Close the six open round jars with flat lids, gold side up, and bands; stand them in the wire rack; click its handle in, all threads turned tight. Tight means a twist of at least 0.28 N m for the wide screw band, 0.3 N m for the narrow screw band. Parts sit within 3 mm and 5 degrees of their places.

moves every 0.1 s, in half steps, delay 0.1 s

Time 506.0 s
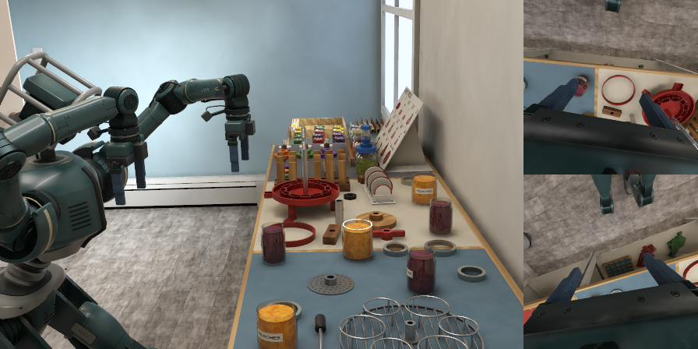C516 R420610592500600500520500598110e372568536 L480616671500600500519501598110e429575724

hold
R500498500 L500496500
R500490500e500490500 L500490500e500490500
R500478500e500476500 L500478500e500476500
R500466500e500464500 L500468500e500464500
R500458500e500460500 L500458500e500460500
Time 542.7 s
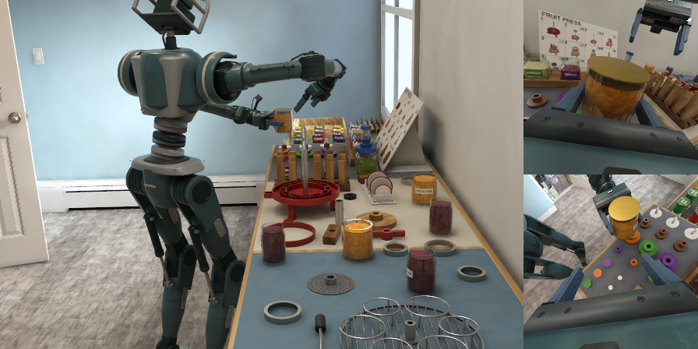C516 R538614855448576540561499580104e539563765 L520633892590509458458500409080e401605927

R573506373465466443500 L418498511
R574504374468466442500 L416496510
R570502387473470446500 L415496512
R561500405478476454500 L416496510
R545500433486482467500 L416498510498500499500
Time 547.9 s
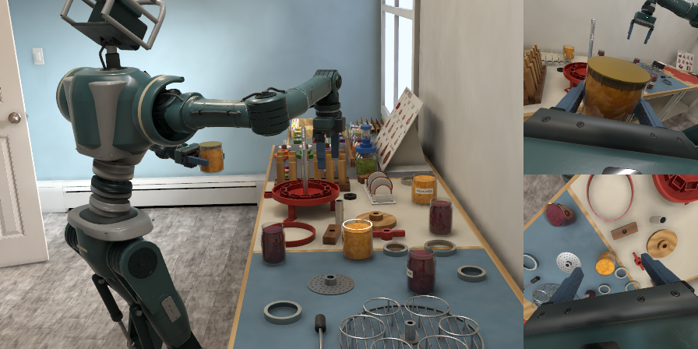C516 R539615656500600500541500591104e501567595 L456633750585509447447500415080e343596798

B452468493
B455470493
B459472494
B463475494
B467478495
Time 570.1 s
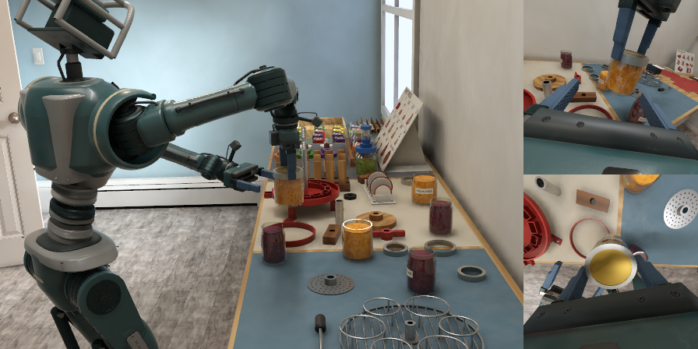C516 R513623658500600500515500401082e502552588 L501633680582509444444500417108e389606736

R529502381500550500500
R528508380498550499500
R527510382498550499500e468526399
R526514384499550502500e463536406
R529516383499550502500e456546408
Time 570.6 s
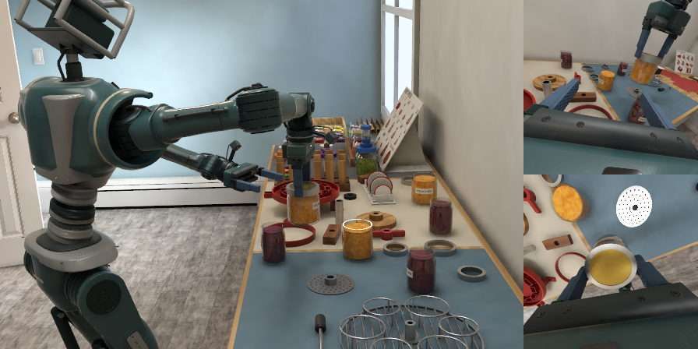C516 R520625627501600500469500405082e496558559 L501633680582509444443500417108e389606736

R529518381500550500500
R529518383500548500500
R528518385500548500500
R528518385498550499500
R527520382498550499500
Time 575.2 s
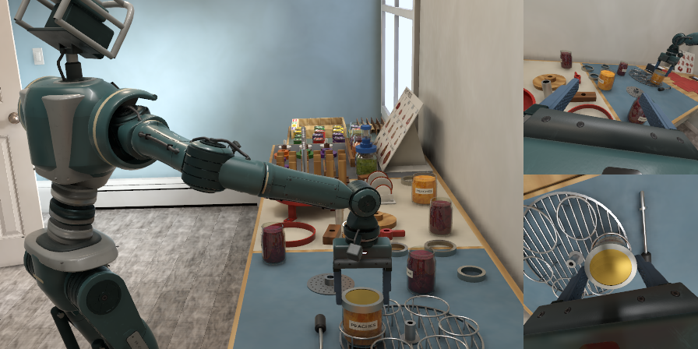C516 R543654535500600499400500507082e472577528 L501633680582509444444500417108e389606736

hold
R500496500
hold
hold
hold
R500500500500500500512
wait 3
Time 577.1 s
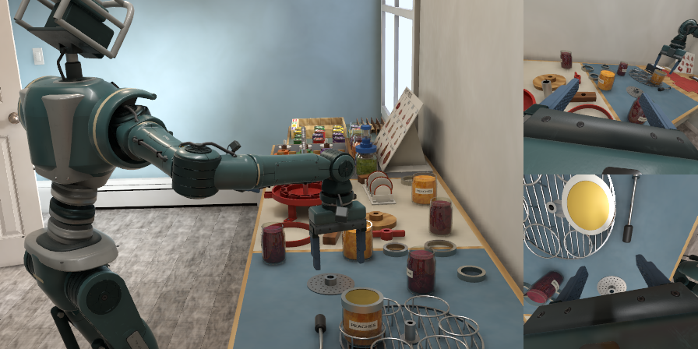C516 R533643560501600499404501473086e467578525 L501633680582509444444500417108e389606736

R452494619499454502500
R452494619500454500500
R452494619502454501500
R452494617501454503500
R454494617501454503500
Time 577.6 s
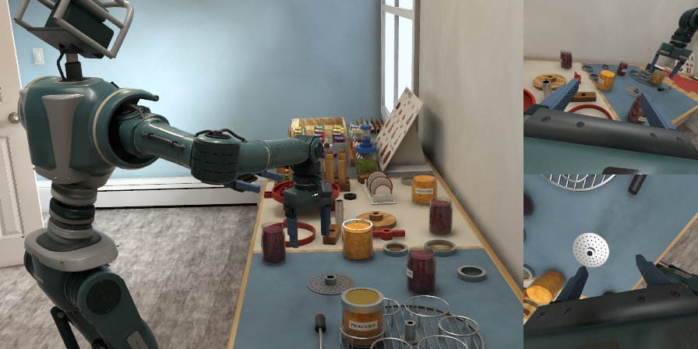C516 R520641592501600499424500435086e475574531 L501633680582509444444500417108e389606736

R452494617502454501500
R452494617500454500500e562472577
R452494617500454500500e562466588
R455492616502454501500
R458494602502460501500
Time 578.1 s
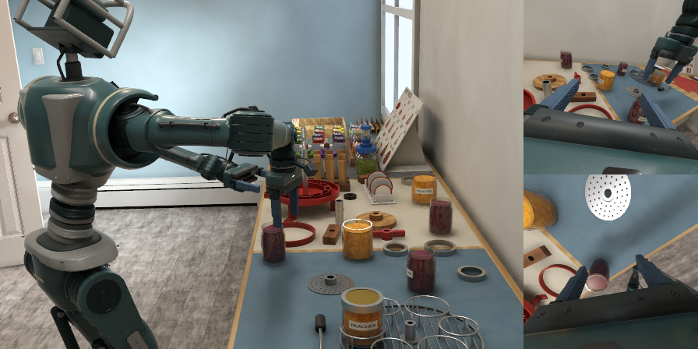C516 R507640623501600499458500409086e492567549 L501633680582509444444500417108e389606736

R464496585502466501500
R475498559500476500500
R487498536500486500500
R495498515
hold
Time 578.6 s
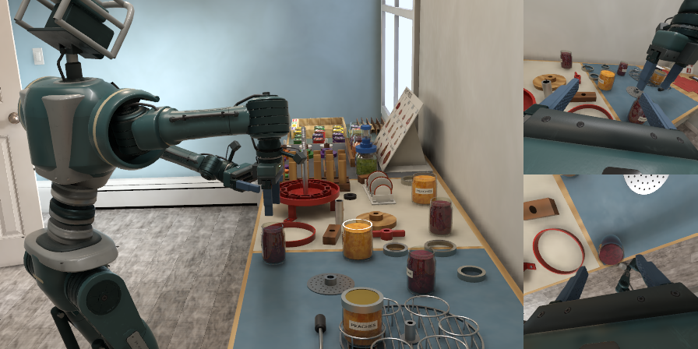C516 R500639640501600500480500402086e500563568 L501633680582509444444500417108e389606736

hold
hold
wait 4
R501502498
hold
hold
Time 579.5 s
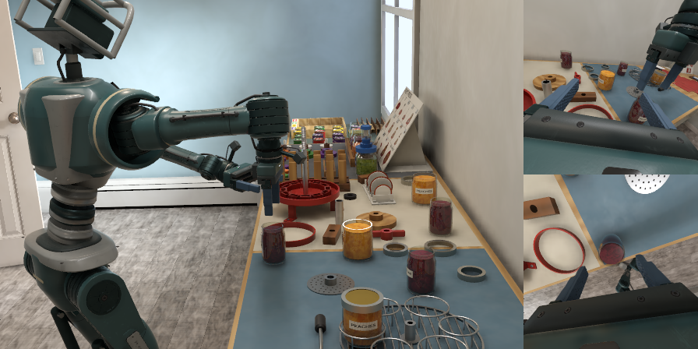C516 R500639640500600500480500402086e500563568 L501633680582509444444500417108e389606736

hold
R500508500
R500520500
R499536497
R499548497e504510512
R499546497
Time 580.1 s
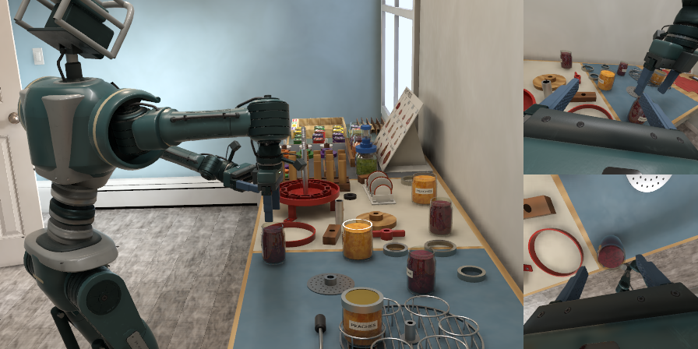C516 R500645640500600500480500402086e501565568 L501633680582509444444500417108e389606736

R500538500
R500530500 L500500500
R500524500
R500516500
R500510500
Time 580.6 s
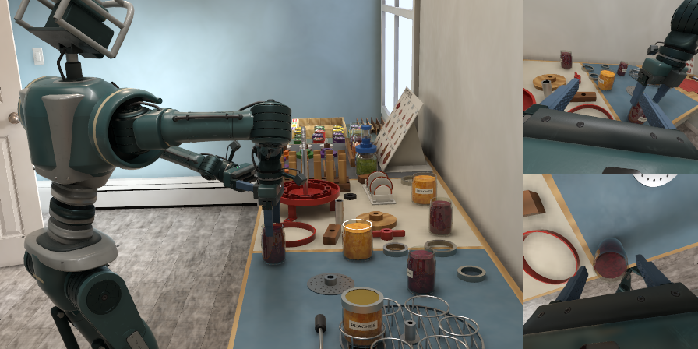C516 R500653640500600500480500402086e502568571 L501633680582509444444500417108e389606736

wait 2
R500500500
hold
R500500500500500500460
R500500500500500500460
R500500500500500500460
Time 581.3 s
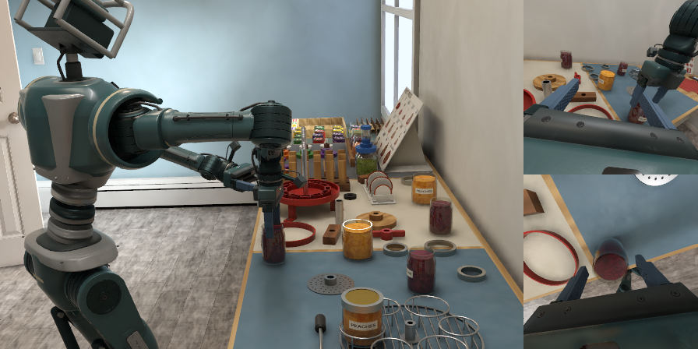C516 R500654640500600500480500402080e502568571 L501633680582509444444500417108e389606736

R500500500500500500460
R500500500500500500460
R500500500500500500460
R500498500500500500490
R500488500500500500490
R500474500500500500490
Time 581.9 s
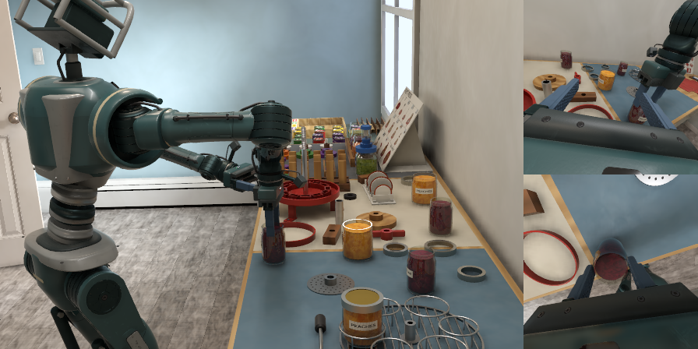C516 R500654640500600500480500402060e502568571 L501633680582509444444500417108e389606736

R497450501
R492428504
R484412509
R474402514e495462496 L497500501500500500490
R464396517e495458507 L487500506
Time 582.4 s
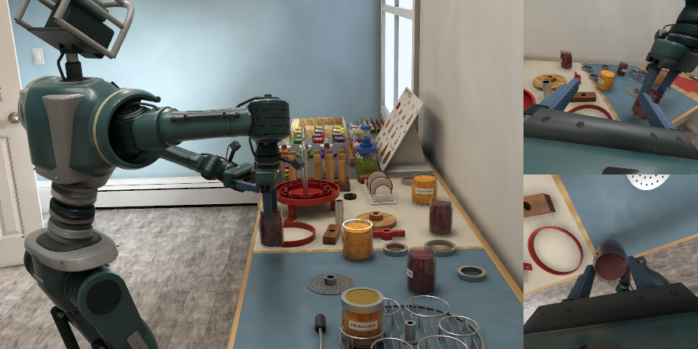C516 R498640640500600500480500402060e501564569 L501633680582509444444500417108e389606736

R459394519e496458511 L473500512
R462404518e496462511 L451498519
R469418515e496466511 L432498525
R477440511e497474509 L422500528
R485462507499498502500e498482506 L420498529
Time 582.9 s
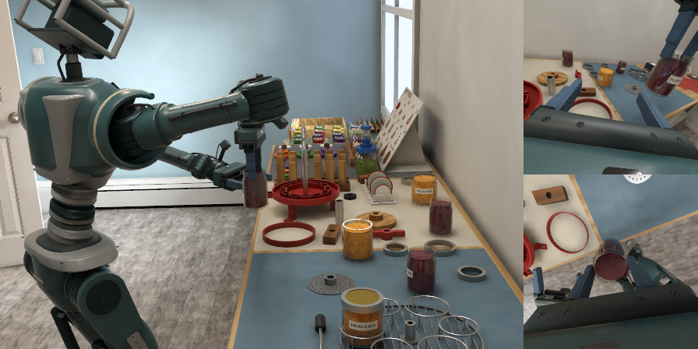C516 R489615645501600500480500402060e500554571 L491633684582509444444500417098e379606741

R494482504 L420498529
L420500529
L422500530
L422498530
L420498529
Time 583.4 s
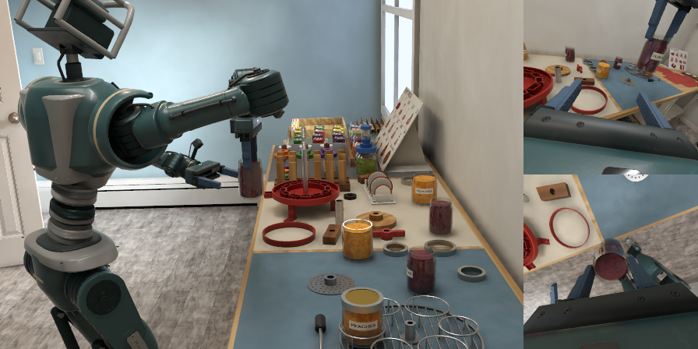C516 R487610646500600499480499402060e499551572 L470633692582510444444500417098e358604748

L422500528
L432500525
L441500522e448474503
L460500516e468480501
L478498509499500497500e479490499
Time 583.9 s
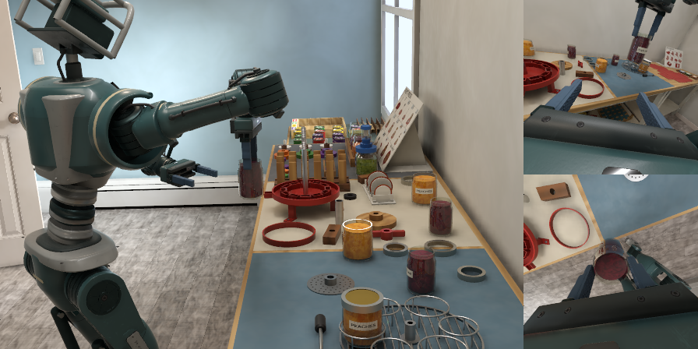C516 R487610646500600499480499402060e499551572 L451633699582510444444500417098e339598750

L489500502
hold
R498498499 L500500500
hold
hold
hold
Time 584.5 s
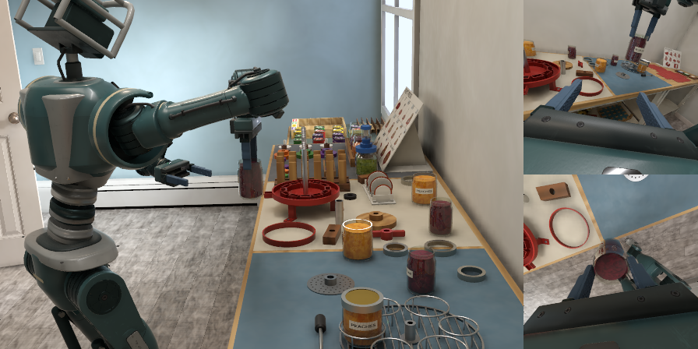C516 R487611646500600499481499402060e499551572 L447632700582508444444500417098e337596749

B501501500
B504503501
B509506501
B514509502
B519512503
B523516504
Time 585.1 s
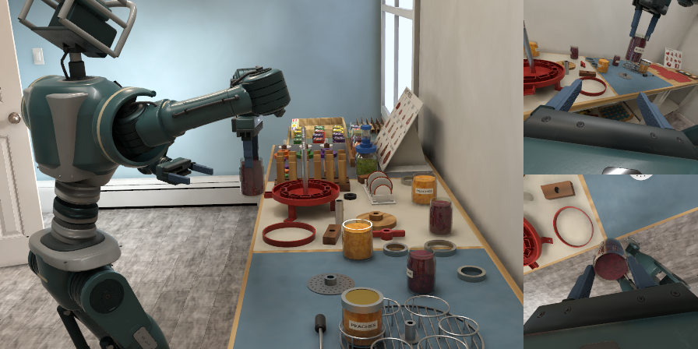C516 R488611651500600500481500402060e501551576 L449632705583509444444500417098e337596753

B527519504
B531522505
B535524505
B539527506
B543529506
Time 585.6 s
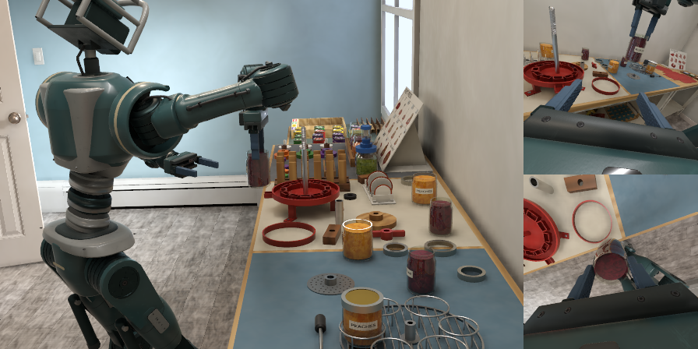C516 R493611672500600500483500402060e506551596 L452632726583509446445500416098e340596770

B546531507
B549533508
B551535508
B553537508
B555538508
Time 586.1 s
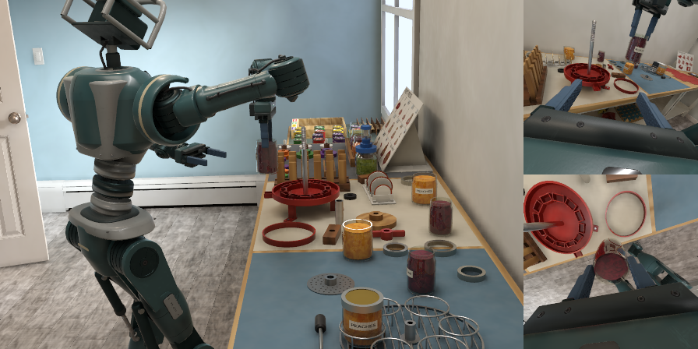C516 R499611705500600499485499401060e514551629 L457632758585509448448500415098e343596798

R500498500 B557539509
B558540509
B559541509
B559541509
B559541509
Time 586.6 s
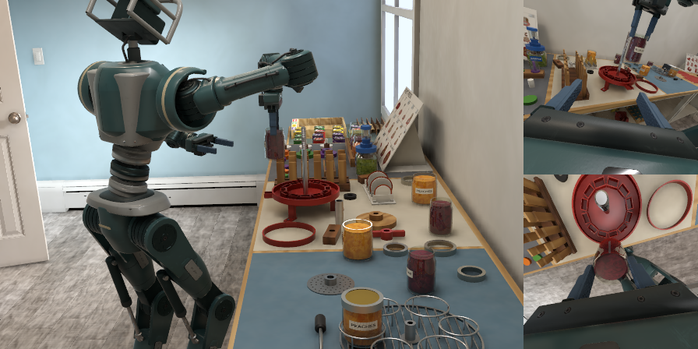C516 R506611745500600499489499401060e523551669 L461632797587509451451500413098e347596833

B559540509
B558540509
B557539509
B555538508
B553536508
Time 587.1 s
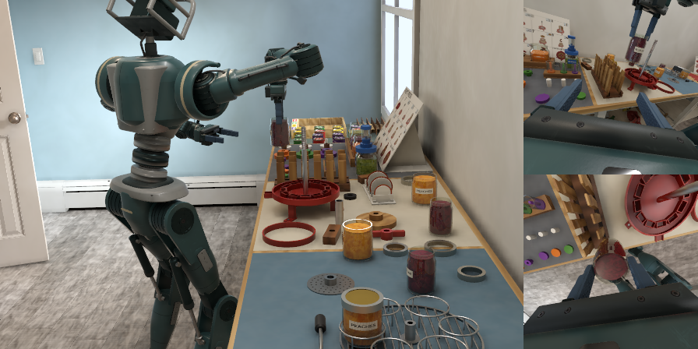C516 R511611786500600499492499400060e531551710 L465632836588509454453500411098e349596868

B551535508
B549534508
B546532507
B542529506
B539527506
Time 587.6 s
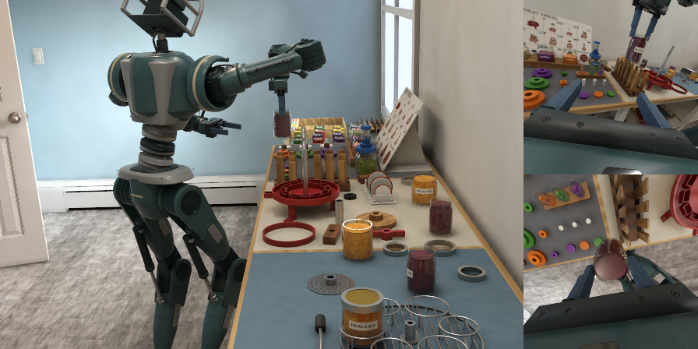C516 R514611821500600499495499400060e536551746 L467632869589508456456500410098e350596899

B535524506
B532521505
B527518504
B523516503
B518513503
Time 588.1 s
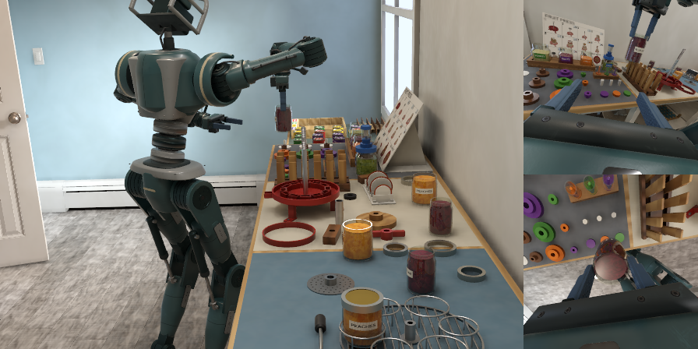C516 R516611843500600499497499400060e539551771 L468632891590509458458500409098e350596920

B514510502
B509506501
B505503501
hold
hold
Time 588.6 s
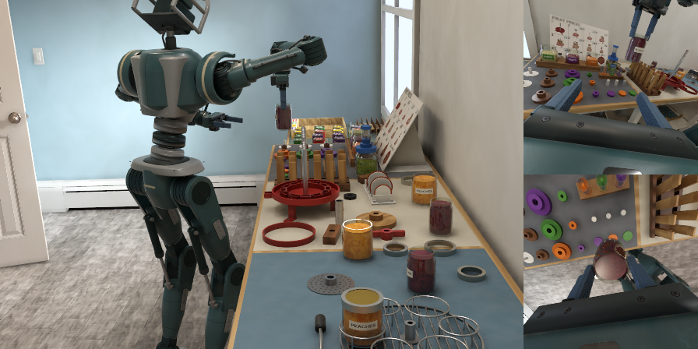C516 R516611850500600499497499400060e540551780 L468632898591509458458500409098e350596927

L511500498
R501496503 L527500495
R512490515 L550500490
R523484531 L570498487
R541476559 L581500486
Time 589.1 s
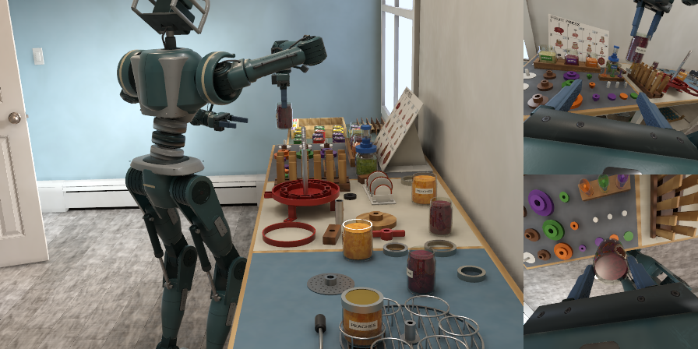C516 R518610852500600499497499400060e540551780 L475632896590508458458500409098e355599928

R555474579 L582500484
R563486590 L582500484
R560510587 L582500484
R543546570e494514564 L582500484
R519572553e497524552 L582498484
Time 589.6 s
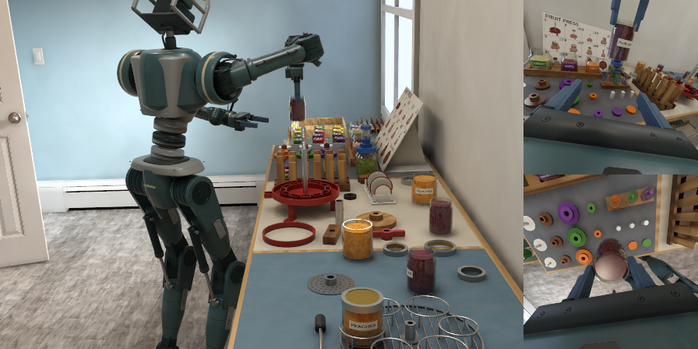C516 R532609873500600499497499400060e539550797 L498632892590508458458500409098e376605929

R492568540e495522543 L582498484
R469548534 L580500484
R451528529 L569500486
R444518527 L557500488
R447510524 L539500492
